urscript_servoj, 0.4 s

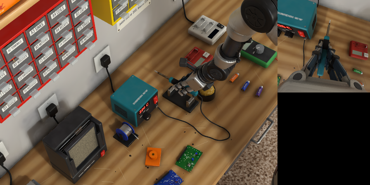R joints 8 58 110 -13 -21 3, 592 -58 92, 55 0 -84, 3 -100 2, 17. Torso joints 177. Camera 26 797 1416, 41 -45 -80, -78 -63 -4
servoj([0.1385, 1.0077, 1.9164, -0.2196, -0.3648, 0.0573])
rq_move(219)
set_torso([0.177])

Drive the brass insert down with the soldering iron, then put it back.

servoj([0.1351, 1.1298, 1.8322, -0.1723, -0.4034, 0.0495])
rq_move(255)
